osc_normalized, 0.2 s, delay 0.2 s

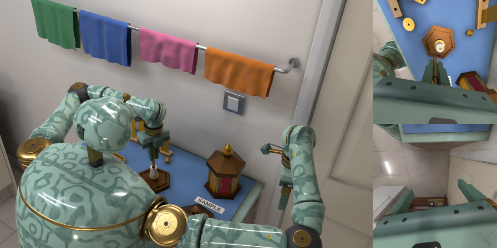R 410 -435 273, 0 -1 -100, 98 20 0, 110. L 419 63 171, 0 1 -100, 90 -44 -1, 11. Base. Camera -446 -561 1119, 70 39 -60, 52 -86 4

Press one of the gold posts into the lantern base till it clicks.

[0.000, 0.000, 0.000, 0.000, 0.000, 0.000, -1.00, 0.049, -0.076, -0.162, 0.000, 0.000, 0.000, 1.00, 0.000, 0.000, 0.000]
